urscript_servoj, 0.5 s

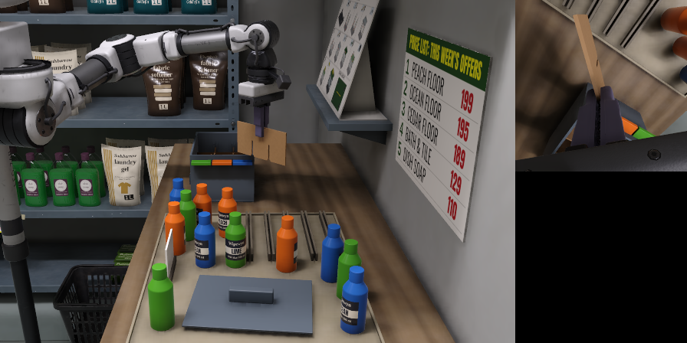R joints -73 101 80 95 -102 -99 20, 713 219 222, 0 0 -100, -68 -73 0, 2. Torso joints 649. Base. Camera 668 -1062 587, 3 94 -34, 100 -3 1
servoj([-1.2821, 1.7639, 1.3994, 1.6598, -1.7763, -1.7202, 0.3440])
rq_move(251)
set_torso([0.649])
set_base([0.000, 0.000, 0.0000])

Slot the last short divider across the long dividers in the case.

servoj([-1.4630, 1.7716, 1.4011, 1.6902, -1.7900, -1.7126, 0.1156])
rq_move(255)
set_base([0.000, 0.000, 0.0001])
